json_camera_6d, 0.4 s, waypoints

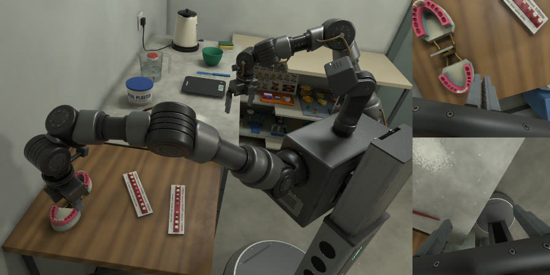R 134 -127 1248, -10 78 61, 81 -29 51, 110. L -350 182 826, 0 69 72, 81 42 -41, 5. Base. Camera 774, 10 -78 -61
{"right": {"position": [0.134, -0.127, 1.248], "rotation": [-0.575, -0.550, 0.606, 0.812, -0.293, 0.505], "gripper": 0.110}, "left": {"position": [-0.350, 0.182, 0.826], "rotation": [0.588, -0.587, 0.556, 0.809, 0.424, -0.408], "gripper": 0.005}, "base": [0.000, 0.000, 0.000]}

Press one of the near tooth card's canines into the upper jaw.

{"right": {"position": [0.134, -0.127, 1.248], "rotation": [-0.575, -0.549, 0.606, 0.812, -0.292, 0.506], "gripper": 0.110}, "left": {"position": [-0.382, 0.186, 0.818], "rotation": [0.682, -0.530, 0.503, 0.731, 0.475, -0.490], "gripper": 0.004}, "base": [0.000, 0.000, 0.000]}
